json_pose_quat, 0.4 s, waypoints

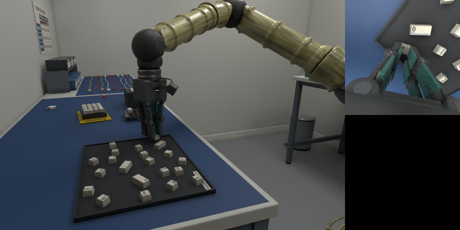R 731 -113 897, 0 0 -100, 71 70 0, 15. Camera 652 521 1129, 3 -96 -28, -100 -3 -1
{"arm": {"position": [0.731, -0.113, 0.897], "rotation": [0.001, -0.387, -0.922, -0.002], "gripper": 0.015}}

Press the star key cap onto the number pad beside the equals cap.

{"arm": {"position": [0.747, -0.164, 0.934], "rotation": [0.004, -0.567, -0.824, 0.001], "gripper": 0.000}}
